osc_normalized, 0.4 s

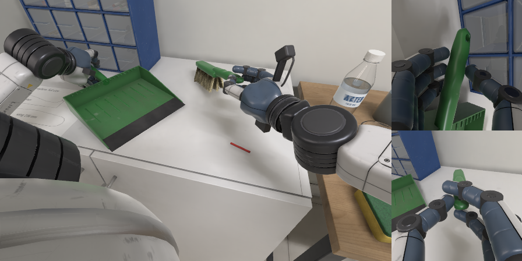R 592 370 906, 20 97 -14, 97 -21 -7, 16, tips 0 -12 145, 23 -8 141, 0 21 146, -23 1 146. L 320 727 840, 39 73 -56, 60 27 76, 21, tips 0 20 144, 23 -18 146, 0 -19 146, -23 -12 146. Camera 307 71 1129, 36 63 -69, 86 -50 0

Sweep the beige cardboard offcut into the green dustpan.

[-0.008, -0.025, 0.003, -0.022, -0.004, -0.003, 0.98, 0.000, 0.000, 0.000, 0.000, 0.000, 0.000, 0.000, 0.000, 0.000, 0.000, 0.000, 0.000, 0.000, 0.000, 0.000, 0.000, 0.000, 0.000, 0.89, 0.000, 0.000, 0.000, 0.000, 0.000, 0.000, 0.000, 0.000, 0.000, 0.000, 0.000, 0.000]
